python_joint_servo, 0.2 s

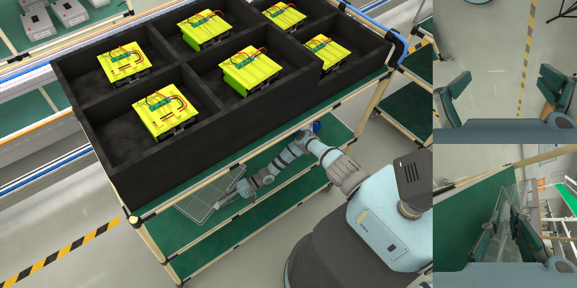R joints -35 52 87 -105 -18 -96, 351 -508 658, 93 -16 -34, 29 -27 92, 20. L joints 62 0 39 0 -101 0, 552 212 734, 0 0 -100, 0 100 0, 120. Torso joints 190. Camera 645 41 2032, -27 -50 -82, -84 54 -6
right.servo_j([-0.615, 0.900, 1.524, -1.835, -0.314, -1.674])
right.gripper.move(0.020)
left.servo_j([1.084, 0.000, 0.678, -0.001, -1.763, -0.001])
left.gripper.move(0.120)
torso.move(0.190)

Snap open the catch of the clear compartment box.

right.servo_j([-0.638, 0.964, 1.544, -1.794, -0.266, -1.587])
right.gripper.move(0.036)
left.servo_j([1.085, 0.000, 0.677, -0.001, -1.763, -0.001])
